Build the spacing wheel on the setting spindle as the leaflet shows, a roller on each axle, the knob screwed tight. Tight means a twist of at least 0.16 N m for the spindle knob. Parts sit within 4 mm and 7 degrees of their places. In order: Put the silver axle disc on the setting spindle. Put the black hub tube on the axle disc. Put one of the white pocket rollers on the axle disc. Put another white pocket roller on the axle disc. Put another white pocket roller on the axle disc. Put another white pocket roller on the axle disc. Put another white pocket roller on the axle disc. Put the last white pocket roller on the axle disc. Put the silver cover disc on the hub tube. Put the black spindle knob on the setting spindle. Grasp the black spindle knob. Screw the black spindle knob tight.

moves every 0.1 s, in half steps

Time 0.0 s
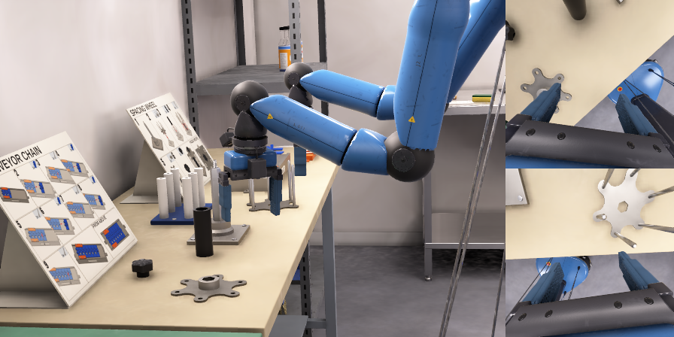C512 R524605749497600500506500600094e597560716 L492605643496600505593502536094e565572613

hold
R499490502500498504500
R499476506500498511500
R500466520500496520500
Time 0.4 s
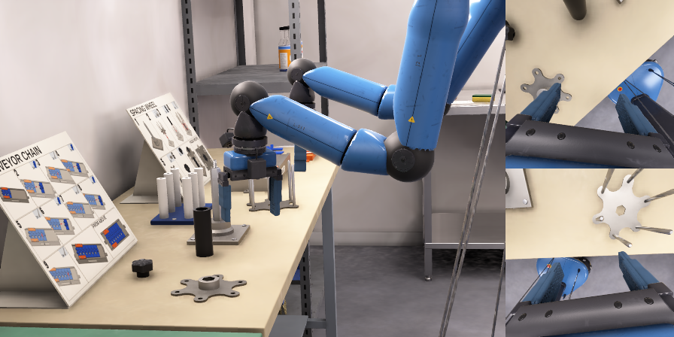C512 R523602750492600500505500600094e598561716 L492605643496600505593502536094e565572613

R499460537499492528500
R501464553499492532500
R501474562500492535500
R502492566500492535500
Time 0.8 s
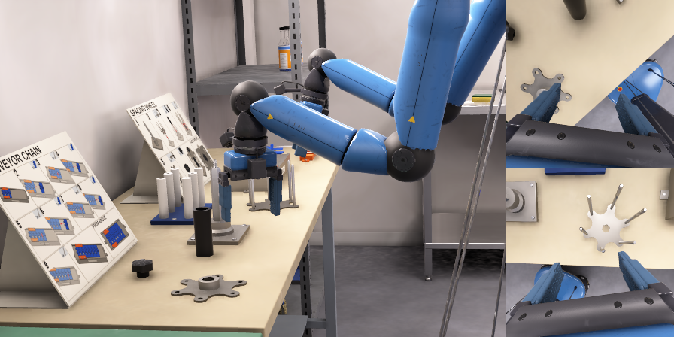C512 R523595762467594498498501600094e605564720 L492605643496600505593502536094e565572613

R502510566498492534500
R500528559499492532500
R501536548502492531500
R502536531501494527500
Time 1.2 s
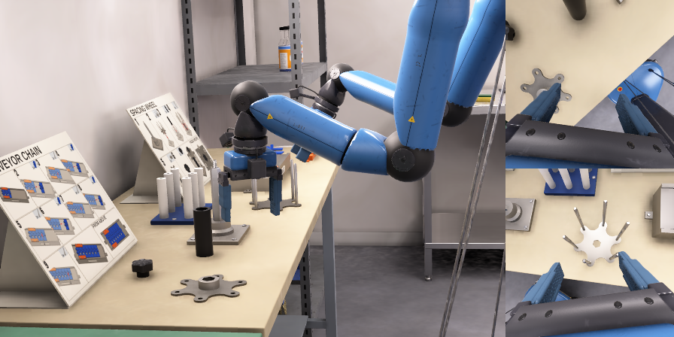C512 R524601774446584495492501600094e612565723 L492605643496600505593502536094e565572613

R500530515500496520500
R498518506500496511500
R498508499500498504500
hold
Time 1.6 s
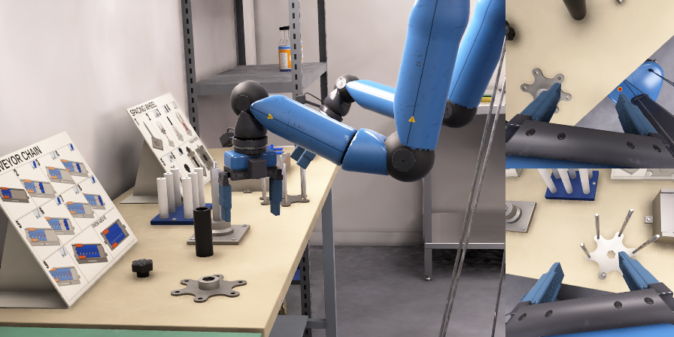C512 R523605775440580494490500599094e614566723 L492605643496600505593502536094e565572613

hold
R502496501
R507482509500502500500
R513466521500504500500
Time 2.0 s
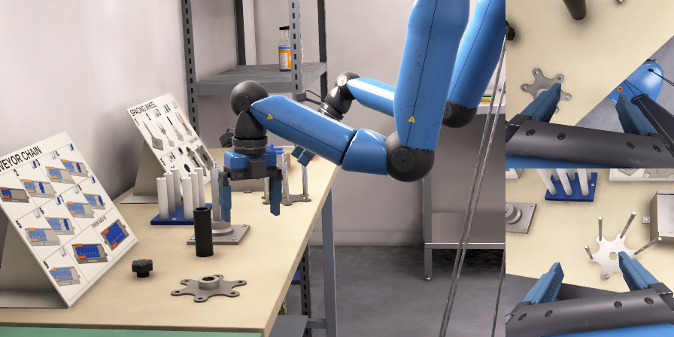C512 R524602777440580495491500600094e615566723 L492605643496600505593502536094e565572613

R522454540500504500500
R527458553500506500500
R525506548500506500500
R515560535498506499500
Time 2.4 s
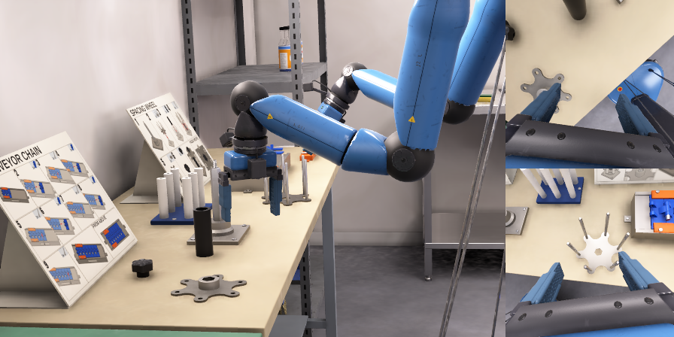C512 R529600787440580497495500600094e615565727 L492605643496600505593502536094e565572613

R497580516
R481574505503504499500
R468564499503502499500
R464556497
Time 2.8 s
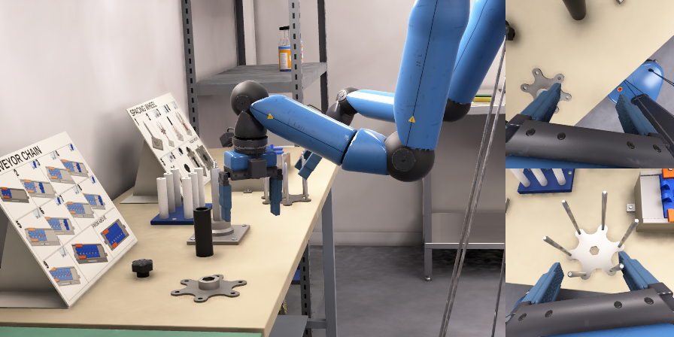C512 R524616788440580498497500600094e613563729 L492605643496600505593502536094e565572613

R470544498
R478532499
R487516499
hold
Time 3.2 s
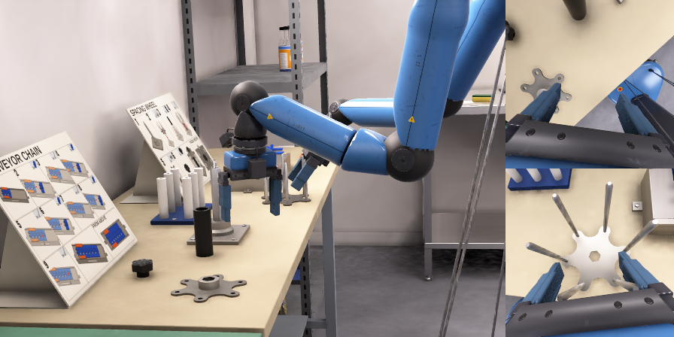C512 R520622788440580498497500600094e609561731 L492605643496600505593502536094e565572613

hold
R501500498500500500468
hold
hold
hold
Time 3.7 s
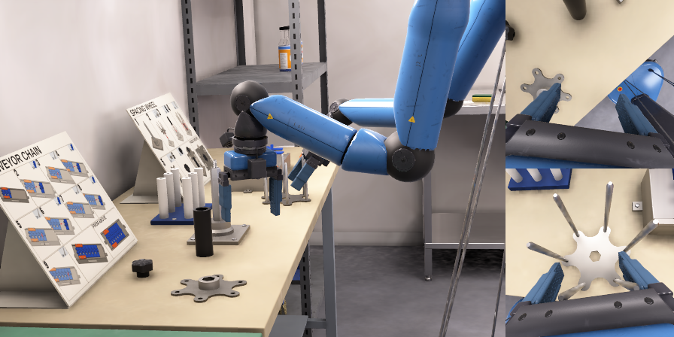C512 R520622788440580498497500600094e609561731 L492605643496600505593502536094e565572613

hold
hold
hold
hold
R501498498
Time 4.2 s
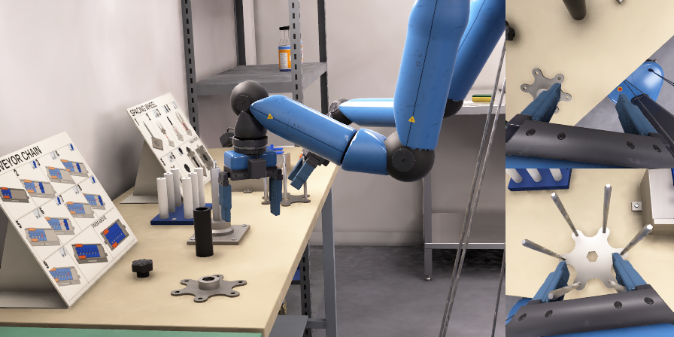C512 R520622788440580498497500600074e609561731 L492605643496600505593502536094e565572613

R499480497
R497458492
R484432476501498503500
R476418455501494503500
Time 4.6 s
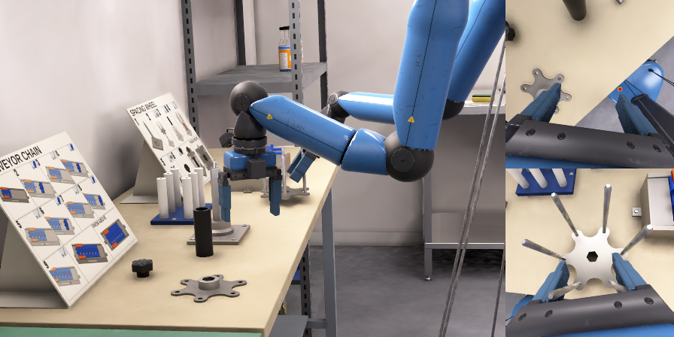C512 R519614785441580498496500600074e609562729 L492605643496600505593502536094e565572613

R468418438501492503500
R464422432501492503500
R462426431499492502500
R462428431499492502500
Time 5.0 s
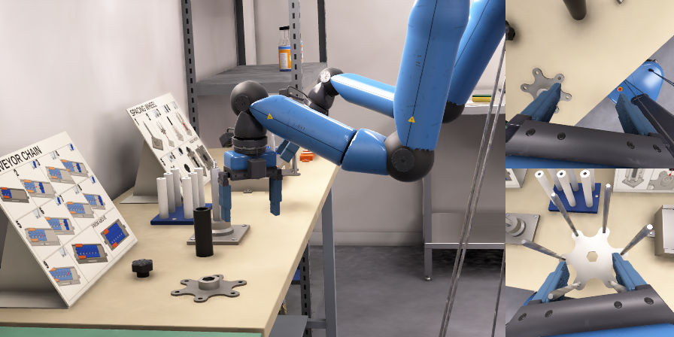C512 R512598771441581494490500600074e607563724 L492605643496600505593502536094e565572613

R461430430499492502500
R461430429501492503500
R460432426500492504500
R460440421498490504500
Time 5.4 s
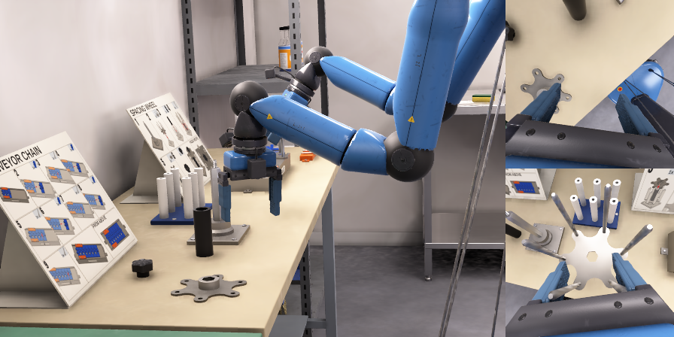C512 R503584755441580491485500599074e602562720 L492605643496600505593502536094e565572613

R457448418499490502500
R455456417499492502500
R454464415499492502500
R456470411499492502500
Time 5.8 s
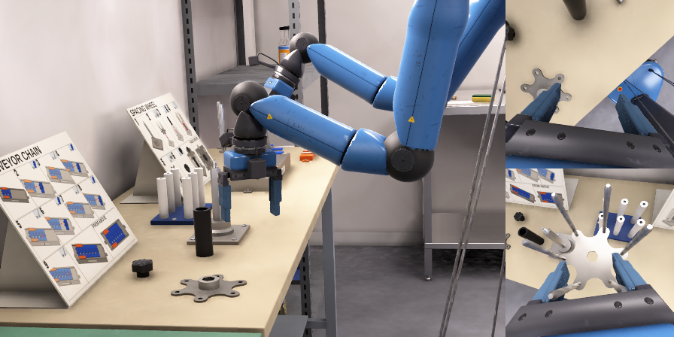C512 R493575737442580487478500598074e595560716 L492605643496600505593502536094e565572613

R456476411501492503500
R456482411501490503500
R455488413499490502500
R461496420499492502500
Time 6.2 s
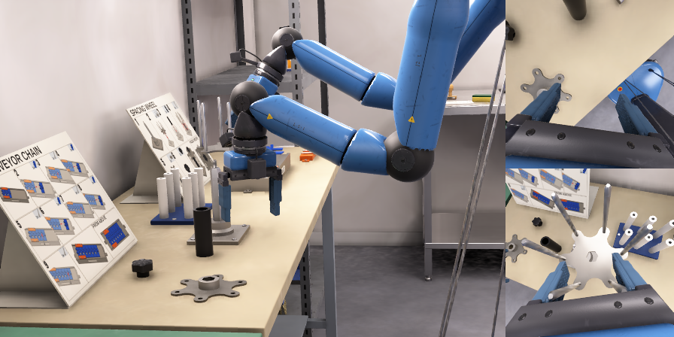C512 R483572717443580483471500596074e588556710 L492605643496600505593502536094e565572613

R473508442499494502500
R486514468499496502500
R496508489
R501498498
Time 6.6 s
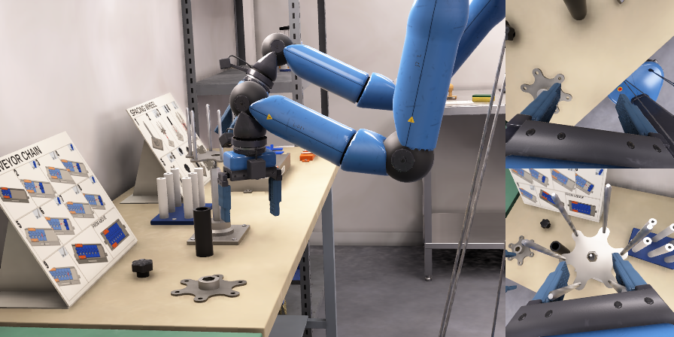C512 R479574708444580481468500595074e586555706 L492605643496600505593502536094e565572613

hold
hold
hold
hold
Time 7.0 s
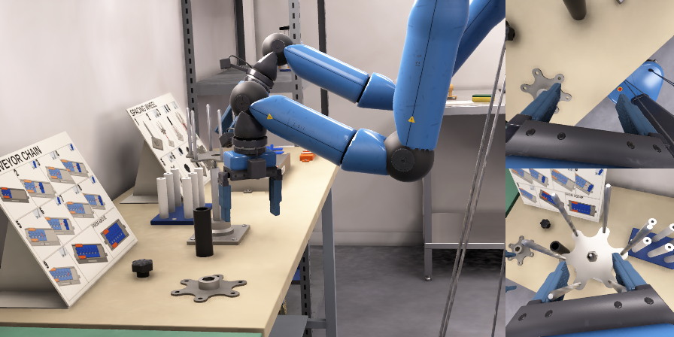C512 R479574708444580481468500595074e586555706 L492605643496600505593502536094e565572613

hold
hold
hold
R499508497499492502500
R496520494499488502500
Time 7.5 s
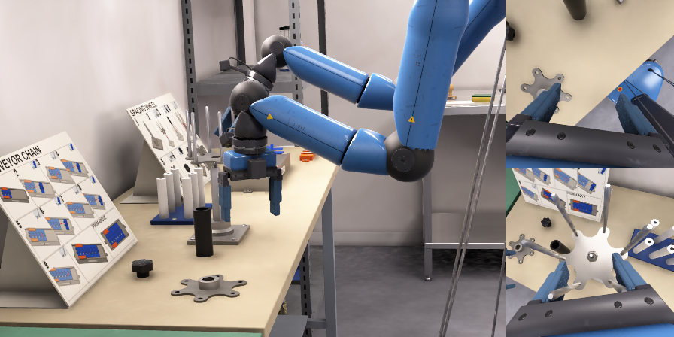C512 R478576708444580479465500594074e586555707 L492605643496600505593502536094e565572613

R498524495499490502500
R499522497501494503500
R501524498501496503500
R501526498499498502500 L503498499
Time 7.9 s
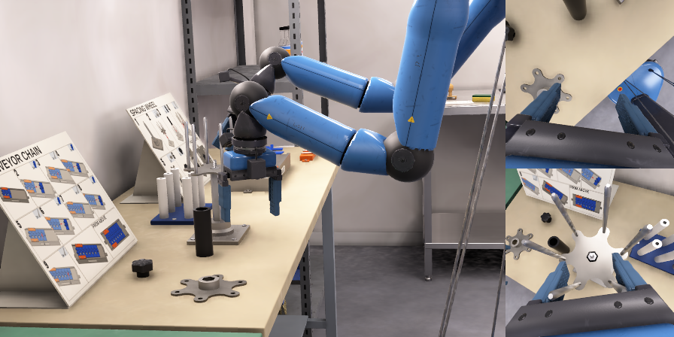C512 R478583708445580476461500592074e586556707 L492605643496600505593502536094e565572613

R503542499
R503560499
R503572499
R502574501
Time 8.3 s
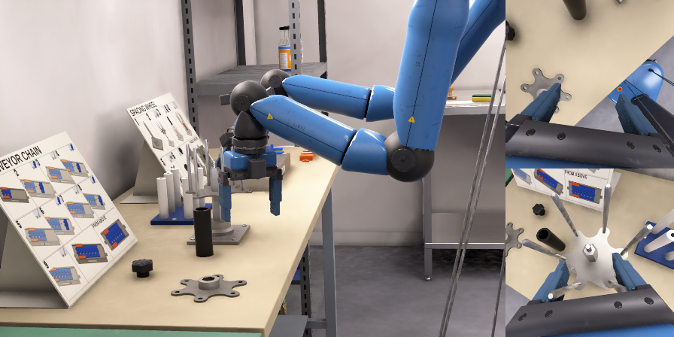C512 R478597708445580476461500592074e588557706 L492605643496600505593502536094e565572613

R503570499
R503562499
R503546499
R502528501
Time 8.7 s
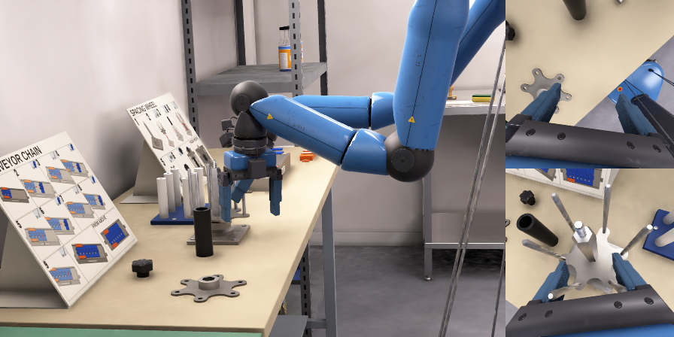C512 R478610708445580476461500592074e589557706 L492605643496600505593502536094e565572613

R502512501
hold
hold
R501498498500500500514
hold
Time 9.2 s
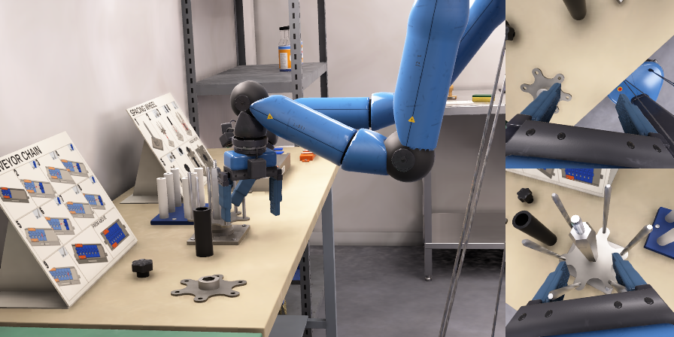C512 R478611707445580476461500592074e588557706 L492605643496600505593502536094e565572613

hold
hold
hold
hold
R502502501
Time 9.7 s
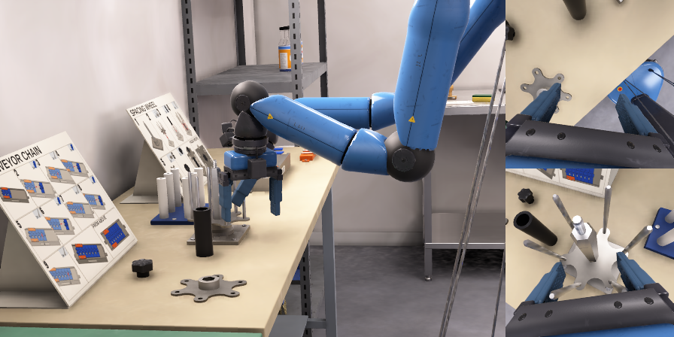C512 R478611707445580476460500592088e588557706 L492605643496600505593502536094e565572613

hold
hold
hold
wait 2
R502496501 L500498504500500500465
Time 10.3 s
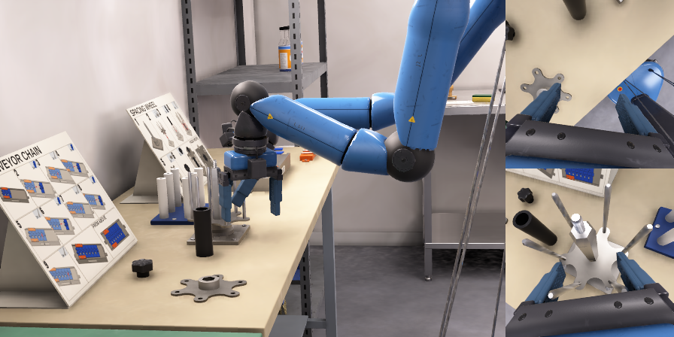C512 R478611707445580476460500592088e589557707 L492605643496600505593502536094e565572613

R509482504 L501492522506500502500
R518464508 L503484547511500505500
R529442513 L505474574517500505500
R540426518 L504468596521500507500
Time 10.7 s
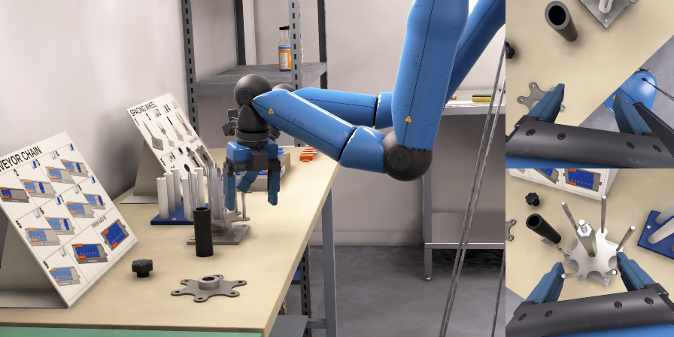C512 R483601710445580476461500592088e592560707 L492601655492599515593502536076e564572614

R552432527500504500500 L505466605523502508500
R560448537500510500500 L506464607525502509500
R570474550499516497500 L506462607527500508500
R575496559499518497500 L506464607527500508500
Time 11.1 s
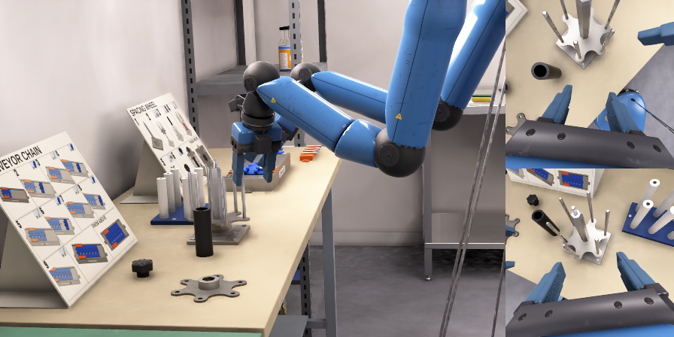C512 R497592719443580481469500595088e603565707 L493593679487594532593501536059e562571619

R578506562500520500500 L504464606525500509500
R579508563500522500500 L504462606525500509500
R579508563501522498500 L505464603525500509500
R579508563501522498500 L505466594523500508500
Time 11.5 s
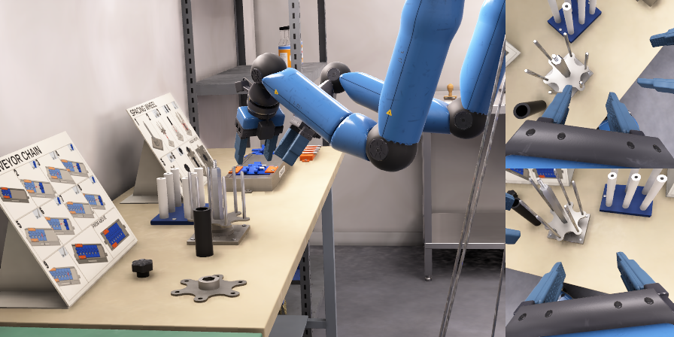C512 R514594733441580491485500599088e617570707 L495586702481586548593501536059e560570625

R580508561501522498500 L504474571519502506500
R578508560501520498500 L501482548514502504500
R573506558501520498500 L500492524
R566506553500520500500
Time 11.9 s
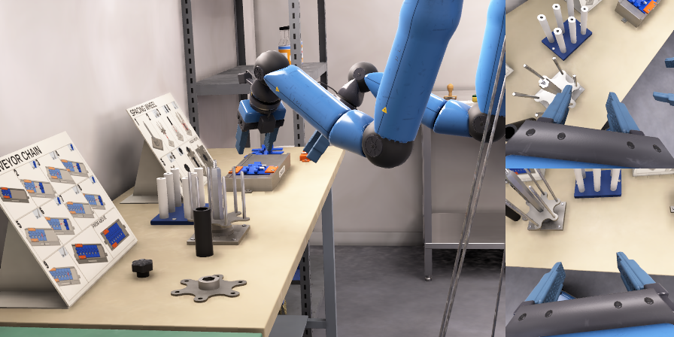C512 R531595746441581500501500600088e628573704 L495582711480581555594500535059e558569628

R552506540500514500500
R536504527501510498500
R516500513
R505500504
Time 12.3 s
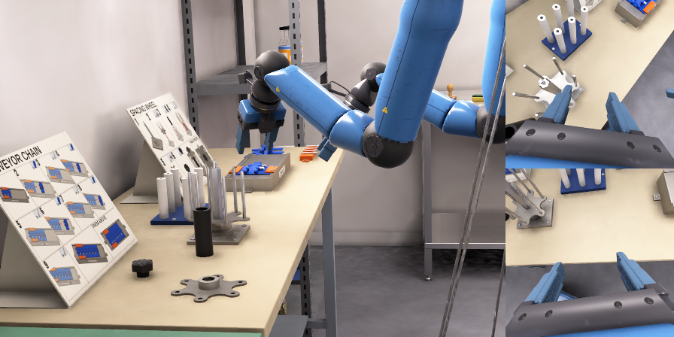C512 R537596751441581504507500600088e632573703 L495582711480581555594500535059e559569628

hold
hold
B500500501
B502498509
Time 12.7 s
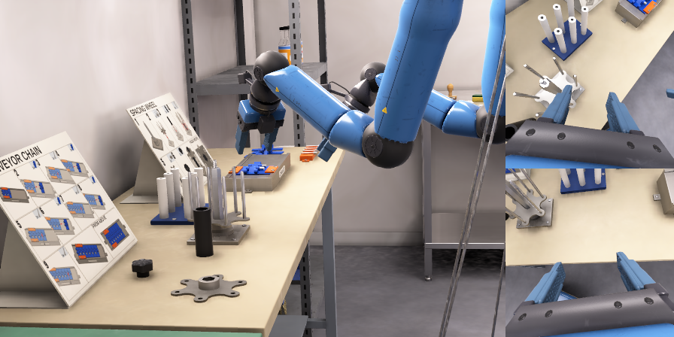C512 R537596751441581504506500600088e632573702 L495582711479581555593500535059e559569628

B507496524
B511493539
B515491552
B517490562
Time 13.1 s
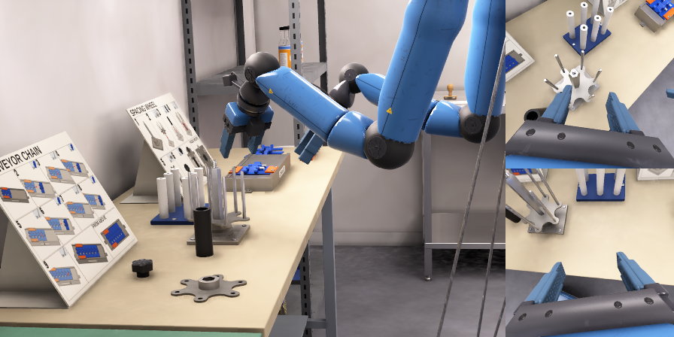C512 R521596743441581496493500600088e623573707 L484582698472581552588500548059e558569625

B519489566
B518489565
B517490560
B514492551
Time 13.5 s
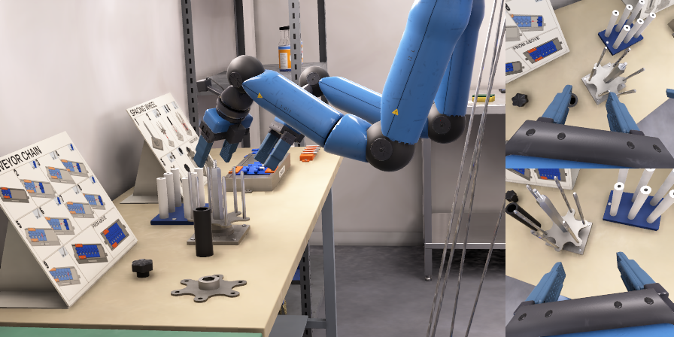C512 R498596730443581485474500597088e606573714 L471583678463581545577500563059e558569620

B510494538
B505496522
hold
L504496500
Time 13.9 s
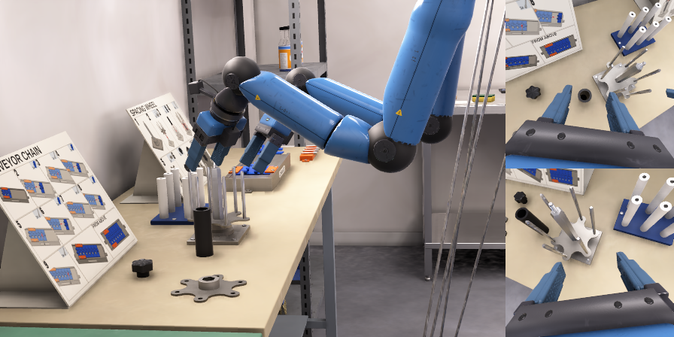C512 R493596724444581482469500595088e599573715 L468583671461581543574500568059e559569618

hold
hold
hold
hold
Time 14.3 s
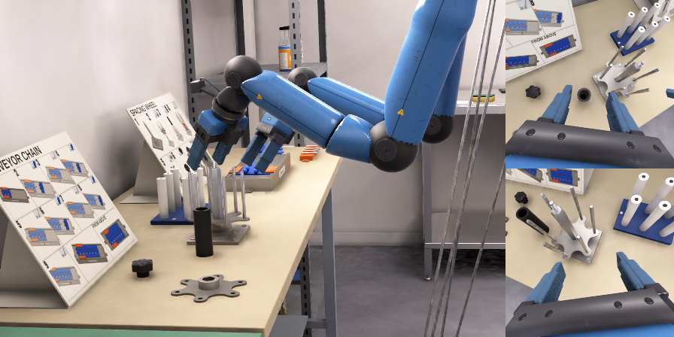C512 R493596724444581482469500595088e599573715 L468582671460581543574500568059e559569618

L499520497
L500542496
L501562494500498500500
L501572492
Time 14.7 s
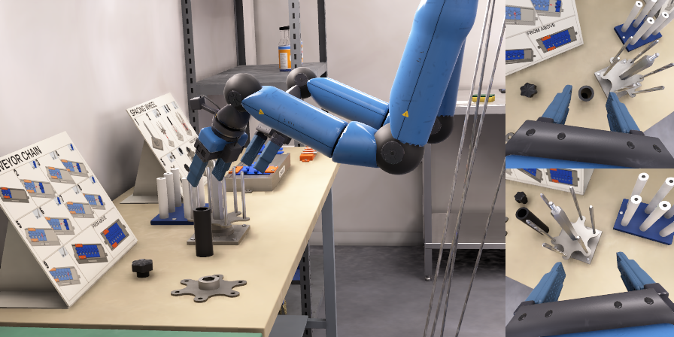C512 R493596725444581482469500595088e599573715 L468593671460581543573500568059e561570617

L501562492
L500544496
L499522497
hold
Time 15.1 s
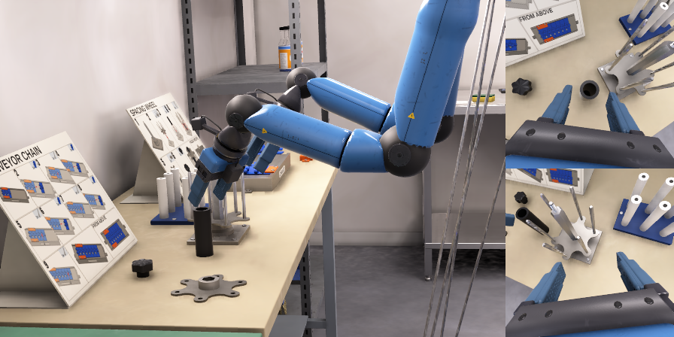C512 R493596725444581482469500595088e599573715 L468601670460581543573500568059e564571616

hold
hold
hold
L495512507
L490528513
